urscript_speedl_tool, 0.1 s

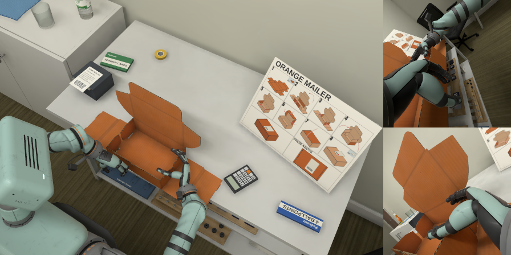R -83 1157 624, -84 0 55, 54 -10 83, 75, tips 15 -3 105, 17 82 105, 2 87 105. L -263 1187 596, 3 100 -1, -98 3 17, 41, tips 13 -11 104, 18 -65 106, 3 -65 105. Base. Camera 1989, 0 84 55, 100 0 0

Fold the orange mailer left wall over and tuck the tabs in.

speedl(in_tool([0.001, -0.001, 0.004, 0.00, 0.00, 0.00]), a=5) # right
rq_move(75) # right
set_thumb([0.003, 0.068, 0.001]) # right
set_index([0.000, -0.043, 0.001]) # right
set_middle([0.011, -0.038, 0.003]) # right
speedl(in_tool([-0.090, 0.245, 0.091, 0.81, 0.21, -0.62]), a=5) # left
rq_move(143) # left
set_thumb([0.000, -0.010, 0.000]) # left
set_index([0.000, 0.019, 0.001]) # left
set_middle([-0.002, 0.011, 0.001]) # left
set_base([0.000, 0.000, 0.00])
